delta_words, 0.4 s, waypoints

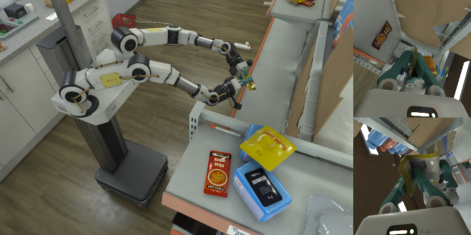R 289 715 789, 90 -10 42, -8 92 38, 1. L 298 755 817, 42 37 -83, 17 -93 -33, 1. Camera 961, -3 77 64, 100 4 0

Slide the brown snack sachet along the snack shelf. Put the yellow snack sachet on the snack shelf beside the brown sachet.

R right 0 tipaway 0 close 1 L right 0 tipaway 0 close 1
